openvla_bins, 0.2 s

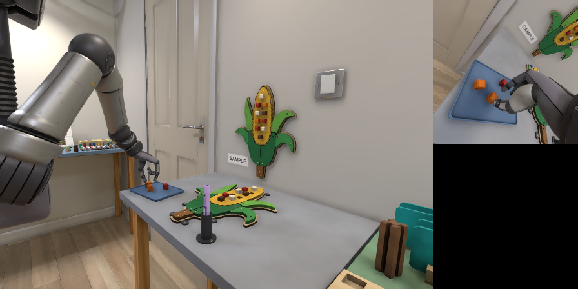R -247 129 808, -2 99 13, 90 -4 44, 11, tips 13 23 104, 12 56 106, 6 36 62, -9 33 55. Base. Camera 286, 2 -99 -13

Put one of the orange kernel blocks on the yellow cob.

129 133 128 128 130 128 35 128 128 128 128 128 128 128 128 128 128 128 128 128 128 128
